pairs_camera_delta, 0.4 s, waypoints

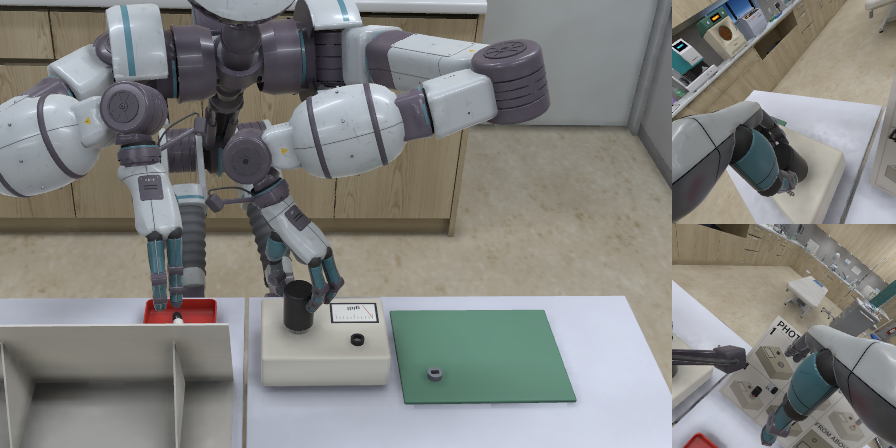R -267 70 1519, -5 81 58, 25 57 -78, 119, tips 21 -14 152, 30 130 154, 6 130 155. L -64 118 1654, -5 82 57, -87 -32 38, 44, tips 22 -25 153, 30 -90 154, 5 -89 154. Camera 1935, 5 -81 -58

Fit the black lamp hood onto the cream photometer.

R: position x=+0 y=+0 z=+0 | L: position x=+0 y=+8 z=+5 rotation rx=+0.6 ry=+0.2 rz=-0.1 grip=-14 thumb thumb_x=+1 thumb_y=-17 thumb_z=-3 index index_x=+0 index_y=+11 index_z=-2 middle middle_x=+0 middle_y=+7 middle_z=-2
